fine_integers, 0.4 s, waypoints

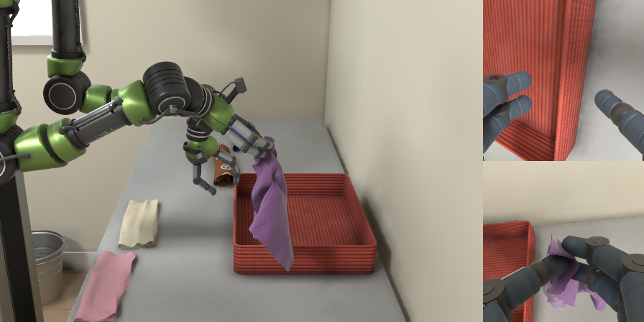R 526 -152 1173, 80 -1 -60, -1 -100 0, 0, tips 0 -3 141, 12 7 144, -12 7 144. L 435 209 933, 50 -1 -87, -87 2 -50, 53, tips 0 36 145, 12 -35 146, -12 -34 147. Base. Camera 478 -1270 1587, 0 93 -37, 100 0 0
52650,-15221,117283,28114,-181,13981,0,0,-336,14051,1152,742,14435,-1151,704,14421,43534,20908,93251,-19127,19472,-5190,5288,0,3553,14527,1151,-3452,14631,-1152,-3438,14661,0,0,0

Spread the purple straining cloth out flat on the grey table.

51523,-15220,120724,27844,-181,14482,0,0,1347,13058,1152,-816,13714,-1152,-885,13614,43523,20919,93254,-19133,19472,-5202,5328,0,3580,14530,1151,-3453,14637,-1151,-3453,14667,7,-3,0
